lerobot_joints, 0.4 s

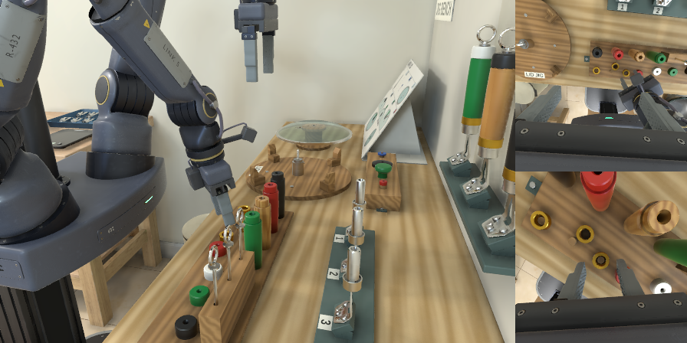R joints -22 42 13 118 -54 31 40, 376 12 60, 15 12 -98, 63 -78 0, 43. L joints -28 18 -2 86 -17 85 28, 428 119 322, 0 0 -100, 0 -100 0, 110. Torso joints 506. Base. Camera 637 -640 421, -26 89 -37, 96 27 -3
{"right_j1.pos": -22.5, "right_j2.pos": 42.4, "right_j3.pos": 12.8, "right_j4.pos": 117.9, "right_j5.pos": -53.5, "right_j6.pos": 30.6, "right_j7.pos": 40.3, "right_grip.pos": 39, "left_j1.pos": -27.7, "left_j2.pos": 17.9, "left_j3.pos": -2.3, "left_j4.pos": 86.1, "left_j5.pos": -17.4, "left_j6.pos": 85.0, "left_j7.pos": 28.3, "left_grip.pos": 100, "t1.pos": 505.8, "forward.pos": 0.0, "left.pos": 0.0, "turn_left.pos": 0.0}

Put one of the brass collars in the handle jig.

{"right_j1.pos": -22.9, "right_j2.pos": 43.4, "right_j3.pos": 11.7, "right_j4.pos": 118.2, "right_j5.pos": -55.2, "right_j6.pos": 28.6, "right_j7.pos": 41.0, "right_grip.pos": 39, "left_j1.pos": -27.7, "left_j2.pos": 17.9, "left_j3.pos": -2.3, "left_j4.pos": 86.1, "left_j5.pos": -17.4, "left_j6.pos": 85.0, "left_j7.pos": 28.3, "left_grip.pos": 100, "t1.pos": 505.9, "forward.pos": -0.1, "left.pos": -0.1, "turn_left.pos": 0.0}
